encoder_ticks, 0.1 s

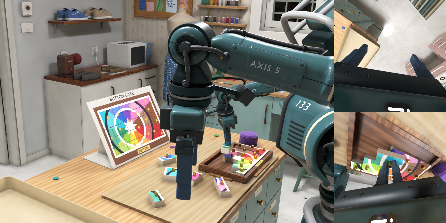R joints 102 99 -116 109 -97 87 -3, 281 -508 977, -16 -5 -99, 26 -97 1, 10. L joints -4 122 18 91 123 -101 11, 372 451 1290, 0 0 -100, 0 100 0, 110. Torso joints 487. Base. Camera 328 1016 1569, 13 -95 -30, -99 -15 2
3211,3170,732,3292,942,3043,2015,10,2000,3437,2258,3081,3445,899,2169,110,487,0,0,2048

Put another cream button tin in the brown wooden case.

3183,3165,717,3357,948,3013,2175,0,1999,3437,2259,3081,3446,899,2170,110,487,0,0,2048
